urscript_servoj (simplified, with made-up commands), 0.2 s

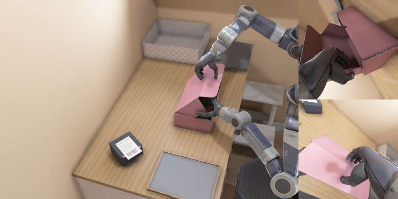R joints 16 105 -77 89 80 -96 73, 477 -2 1043, -20 0 -98, 98 -1 -20, 55, tips 15 12 124, 21 82 126, 4 82 125, -12 82 122, -28 84 109. L joints 82 44 -104 125 31 -33 -65, 490 123 933, 94 7 -34, -7 100 1, 24, tips 15 -26 124, 21 -64 125, 4 -64 125, -12 -65 121, -28 -67 109. Torso joints 516. Base. Camera 288 1150 2009, 30 -66 -69, -94 -33 -9
right: servoj([0.2742, 1.8323, -1.3501, 1.5594, 1.3936, -1.6719, 1.2796])
right: rq_move(108)
right: set_thumb([0.015, 0.012, 0.124])
right: set_index([0.021, 0.082, 0.126])
right: set_middle([0.004, 0.082, 0.125])
right: set_ring([-0.012, 0.082, 0.122])
right: set_little([-0.028, 0.084, 0.109])
left: servoj([1.4369, 0.7663, -1.8182, 2.1839, 0.5328, -0.5754, -1.1268])
left: rq_move(192)
left: set_thumb([0.015, -0.026, 0.124])
left: set_index([0.021, -0.064, 0.125])
left: set_middle([0.004, -0.064, 0.125])
left: set_ring([-0.012, -0.065, 0.121])
left: set_little([-0.028, -0.067, 0.109])
set_torso([0.516])
set_base([0.000, 0.000, 0.0000])

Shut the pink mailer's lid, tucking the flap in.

right: servoj([0.2744, 1.8320, -1.3508, 1.5608, 1.3924, -1.6713, 1.2806])
right: rq_move(107)
right: set_thumb([0.015, 0.011, 0.124])
right: set_ring([-0.012, 0.083, 0.122])
right: set_little([-0.027, 0.084, 0.109])
left: servoj([1.5294, 0.8800, -1.8755, 2.2747, 0.6494, -0.5762, -1.1088])
left: rq_move(200)
left: set_thumb([0.016, -0.029, 0.124])
left: set_index([0.021, -0.065, 0.125])
left: set_ring([-0.012, -0.065, 0.122])
set_base([0.000, 0.000, 0.0001])
